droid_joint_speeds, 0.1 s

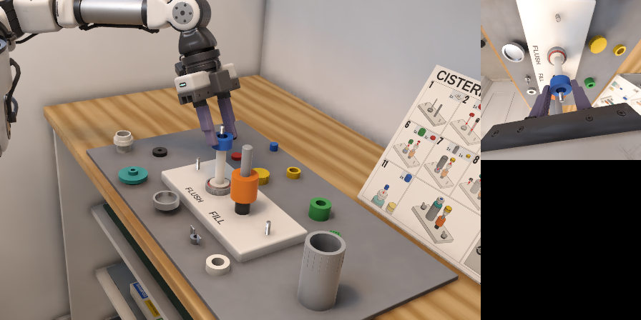R joints -76 97 80 121 66 73 31, 657 13 144, 11 -41 -91, 97 25 0, 39. Torso joints 596. Base. Camera 161 -782 595, 50 73 -47, 84 -53 7

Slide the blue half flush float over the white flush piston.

[0.00, -0.07, 0.13, 0.04, 0.12, -0.08, 0.01, 0.70, -0.001, 0.000, 0.000, 0.00]
